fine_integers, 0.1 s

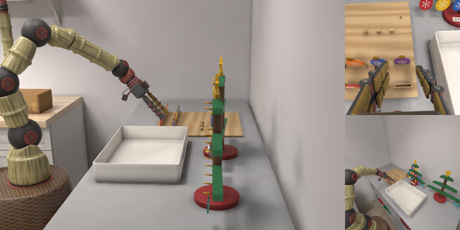R 605 188 943, 62 -18 -76, -28 -96 0, 56. Base. Camera 351 -1554 1410, 17 95 -26, 98 -18 -3
60503,18831,94340,28303,-4037,10368,5618,0,0,0

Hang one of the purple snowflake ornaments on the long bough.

61590,18569,92371,28301,-4046,10374,5621,0,1,0
